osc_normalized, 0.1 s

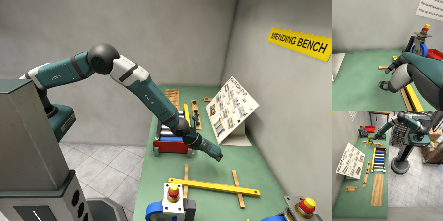R 5 -734 97, 39 -34 -86, -66 -75 0, 17, tips 15 24 124, 15 69 126, 7 44 75. Base. Camera -528 -496 654, 86 -3 -52, -2 -100 2

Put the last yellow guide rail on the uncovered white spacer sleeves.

[0.000, 0.000, 0.000, 0.000, 0.000, 0.000, 0.64, 0.000, 0.000, 0.000, 0.000, 0.000, 0.000, 0.000, 0.000, 0.000, 0.153, -0.002, -0.062]
